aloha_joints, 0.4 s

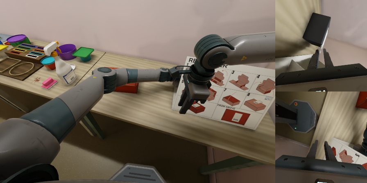R joints 105 40 -98 135 -79 83 3, 415 -156 934, -3 0 -100, 100 0 -3, 29. L joints 71 -2 -97 59 2 17 7, 700 -329 860, 18 -97 -18, 45 -8 89, 20. Torso joints 630. Base. Camera 133 6 1351, 64 7 -76, 11 -99 0
[1.244, -0.027, -1.693, 1.021, 0.026, 0.290, 0.118, 0.15, 1.833, 0.701, -1.714, 2.360, -1.381, 1.446, 0.060, 0.22, 0.630, 0.000, 0.000, 0.000]

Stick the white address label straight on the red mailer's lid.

[1.269, -0.024, -1.699, 1.043, 0.032, 0.267, 0.139, 0.11, 1.833, 0.701, -1.714, 2.360, -1.381, 1.446, 0.060, 0.22, 0.630, 0.000, 0.000, -0.001]
